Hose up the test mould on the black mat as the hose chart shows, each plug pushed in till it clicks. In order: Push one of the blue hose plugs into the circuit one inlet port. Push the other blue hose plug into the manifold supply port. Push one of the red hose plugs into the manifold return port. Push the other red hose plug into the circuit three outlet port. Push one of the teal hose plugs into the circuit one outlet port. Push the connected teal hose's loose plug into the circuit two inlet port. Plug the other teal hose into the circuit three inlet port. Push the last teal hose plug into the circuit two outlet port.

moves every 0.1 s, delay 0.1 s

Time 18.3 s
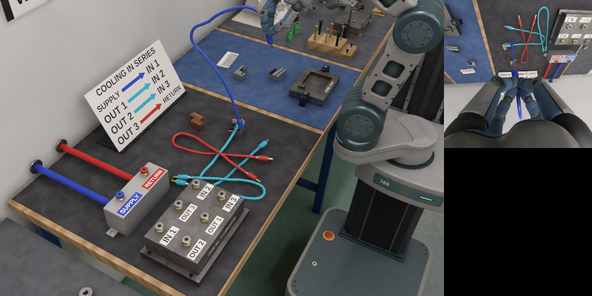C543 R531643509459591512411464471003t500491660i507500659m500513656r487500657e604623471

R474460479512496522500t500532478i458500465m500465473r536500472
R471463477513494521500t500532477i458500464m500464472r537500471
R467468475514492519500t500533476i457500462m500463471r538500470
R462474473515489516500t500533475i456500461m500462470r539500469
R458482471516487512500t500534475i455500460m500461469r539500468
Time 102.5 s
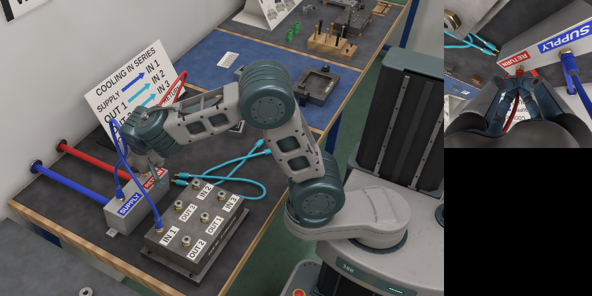C543 R451714463487586550407472524000t500493659i509500660m500512656r488500656e519628418

Rt500512493i481500489m500491495r511500494
Rt500509496i486500493m500496498r506500498
hold
hold
Rr507500497
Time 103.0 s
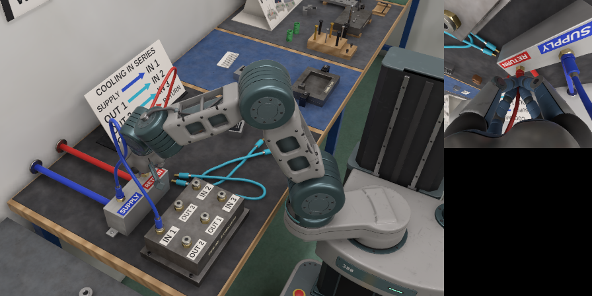C543 R451714463487586550407472524003t500492659i511500660m500515656r486500657e519628418

hold
hold
hold
hold
hold
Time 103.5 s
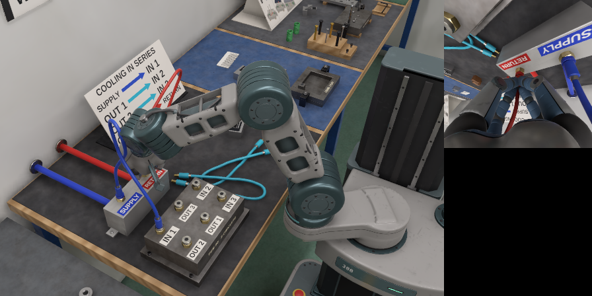C543 R451716463487586549407473524004t500492660i511500661m500515656r485500657e519628418

hold
R500513501
R500516501
R500516501
hold
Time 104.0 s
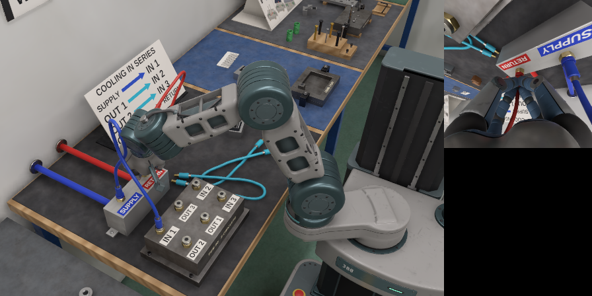C543 R451716463487586550407472524004t500492660i511500661m500516656r484500657e519628418

hold
hold
hold
hold
hold
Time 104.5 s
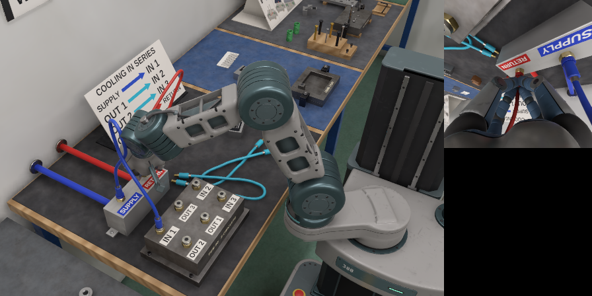C543 R451716463487586550407472524004t500492660i511500661m500516656r484500657e519628418

hold
R500510501
R500504501
R500499501
R500496501
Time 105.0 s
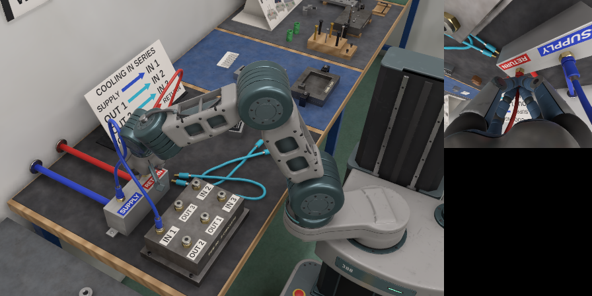C543 R451716463488586549407473524005t500492660i511500661m500516656r484500657e519628418

R500496502
hold
hold
hold
Rt500503496i492500494m500497498r504500497
R499499501t500490499i506500497m500505500r496500499
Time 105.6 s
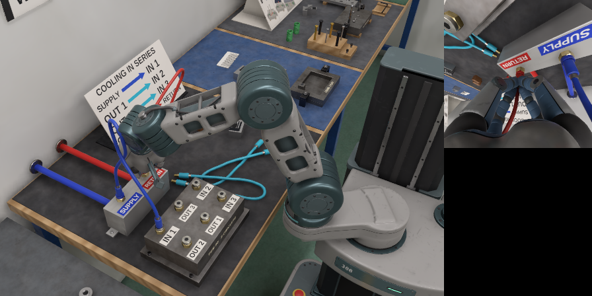C543 R451715463489587548406475524004t500492660i511500661m500516657r484500658e519628418

Rt500482499i514500497m500510501r490500500
Rt500483499i515500498m500511501r489500500
Rm500510501r490500500
Rm500504501r496500500
Ri502500500m500501500
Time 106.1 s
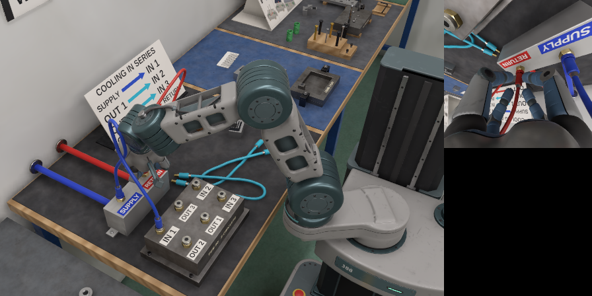C543 R451714463489587548406474524034t500474658i525500657m500527657r473500657e519628418

Rr501500500
Rm500499500
hold
hold
R501499498
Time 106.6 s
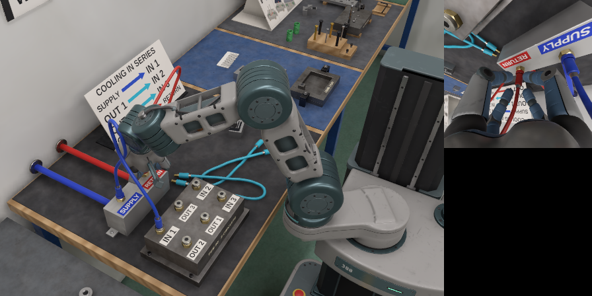C543 R451714463489587548406474524034t500473658i526500657m500527658r474500657e519628418

R503493490
R505487481
R508485479
R512485485499499500500
R522489497497495499500
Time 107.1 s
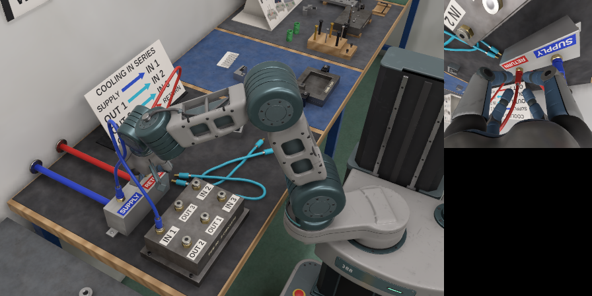C543 R453709456488587548406474524034t500473658i526500657m500526658r474500657e523627415

R533492508496492499500
R545497519494489500500
R553502527492486500500e565492523
R557506532492483500500
R554509533492482501500
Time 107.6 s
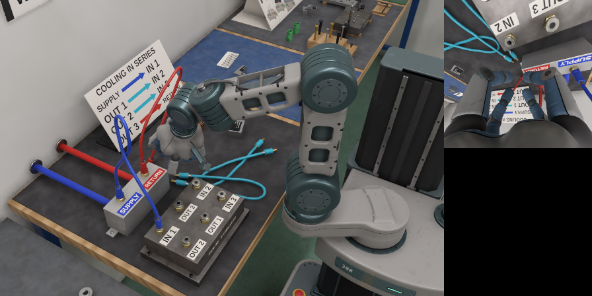C543 R475707464480591537403476507034t500473658i526500657m500526658r474500657e547621420

R544511528492481503500
R532511523492481505500
R516510515493484505500
R503508507495487506500e493499499
R496507503496488506500e475496488
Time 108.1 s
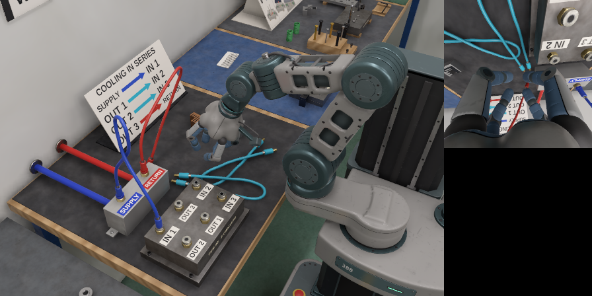C543 R492713475464592516408468479034t500473658i526500657m500526658r474500657e570624426

R485509501496487510500e464493497
R470512501495484517500e462492523
R464512508495485521500e467494548
R466510517496489522500e472498563
R472510527497494522500e475506572
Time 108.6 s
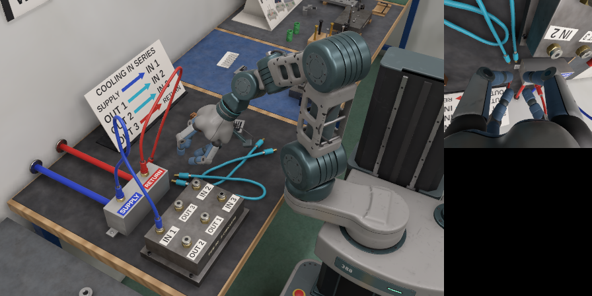C543 R479718477440580498427444461034t500473658i526500657m500526658r474500657e553621434

R477514536498497522500e479517580
R480517532498498518500e484524572
R483518520499499512500
R487514508
R494508502500500502500
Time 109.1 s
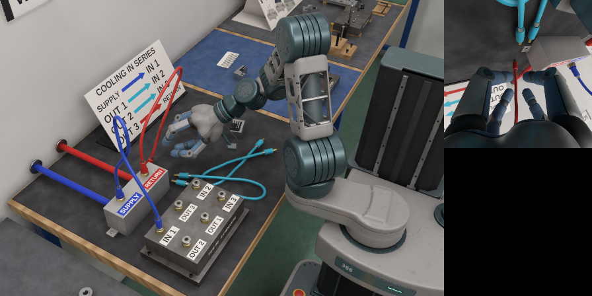C543 R467725490419558492449424460034t500473658i526500657m500526658r474500657e543629469

hold
hold
hold
R490507500504496500500
R481514501508492500500
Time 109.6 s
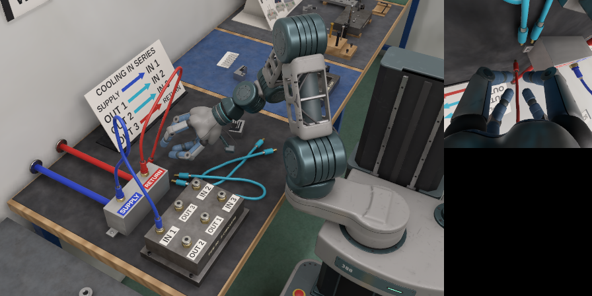C543 R466726491418557492450423459034t500473658i526500657m500526658r474500657e542631472

R474518500509490501500
R474519498508492501500
R477516497
R482513497502499500500
R490507498
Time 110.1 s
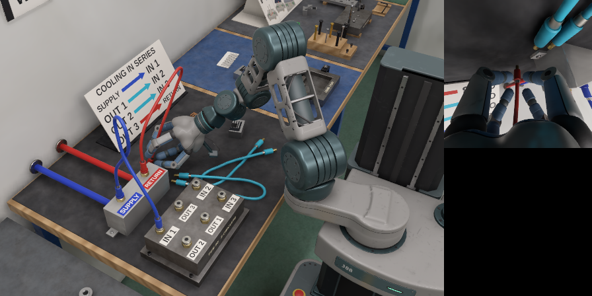C543 R453735490419558488457429444034t500473658i526500657m500526658r474500657e533639477

R498502500500500500500
hold
Rt500506500i494500500m500494500r505500500
Rt500512500i488500500m500488500r512500500
Rt500512500i488500500m500488500
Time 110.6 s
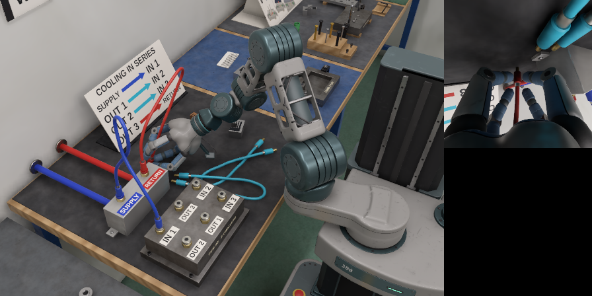C543 R452736490419558488457429444029t500476658i524500658m500524658r476500657e531640478

Rt500503498i495500498m500494498r505500498
Rt500515492i478500488m500478488r521500488
Rt500515492i477500487m500477487r522500488
Rt500510497i485500493m500485493r514500494
Rt500502500i496500498m500491496r508500497
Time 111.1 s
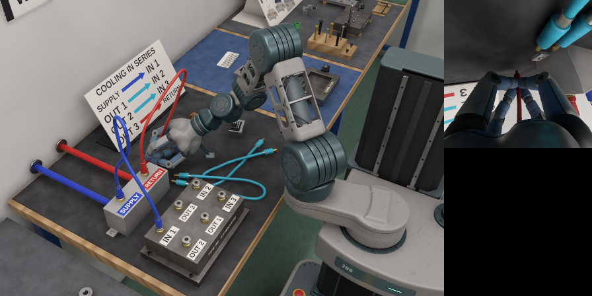C543 R452736490419558488457429444005t500490654i510500654m500514656r486500656e531640478

R500499500t500500501i498500499m500493497r505500498
R500496500t500500502i505500502m500502500r497500501
R500491499t500501500i497500499m500493497r506500498
R500484499r506500497
R500479500t500497501i498500502m500496500r503500501
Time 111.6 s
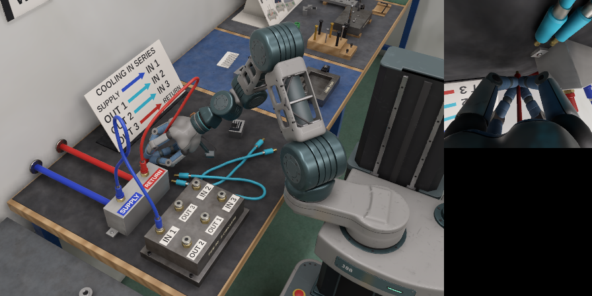C543 R452734490419558488457429444007t500489656i512500656m500515657r486500657e531639476

R500478500m500501500r498500501
R500482500i498500501
R500489499i495500500
Rt500505498i492500496m500490496r509500496
Rr510500496
